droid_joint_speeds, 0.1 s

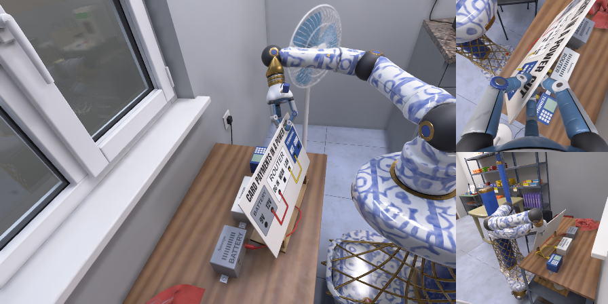R joints 69 88 101 87 134 -103 -153, 458 -90 257, -27 61 -75, 96 9 -27, 0, tips 0 -9 145, 0 5 144, -9 4 142. Torso joints 542. Base. Camera 331 585 771, 36 -67 -65, -93 -34 -16

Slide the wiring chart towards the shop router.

[0.02, -0.01, -0.01, -0.12, -0.02, -0.09, -0.11, 0.86, 0.000, 0.000, 0.000, 0.000, 0.000, 0.000, 0.000, 0.000, 0.000, 0.000, 0.000, 0.000, 0.00]
